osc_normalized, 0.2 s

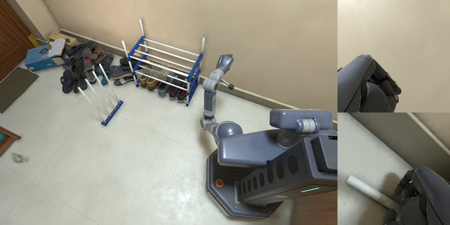R 39 -695 16, 1 0 -100, -30 -95 0, 16, tips 17 25 107, 17 68 108, 6 44 75, -10 40 66, -22 39 60. L 558 171 683, 74 -40 -54, -47 26 -84, 0, tips 21 -44 80, 18 -47 124, 6 -44 74, -10 -40 66, -22 -39 60. Base. Camera -302 415 1586, 47 9 -88, 10 -99 -5

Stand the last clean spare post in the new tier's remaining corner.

[-0.013, -0.006, -0.100, 0.003, -0.001, 0.000, 0.67, 0.000, 0.000, 0.000, 0.000, 0.000, 0.000, 0.000, 0.000, 0.000, 0.000, 0.000, 0.000, 0.000, 0.000, 0.000, 0.000, 0.000, 0.000, 0.000, 0.000, 0.000, 1.00, 0.000, 0.000, 0.000, 0.000, 0.000, 0.000, 0.000, 0.000, 0.000, 0.000, 0.000, 0.000, 0.000, 0.000, 0.000, 0.000, 0.000, 0.000]
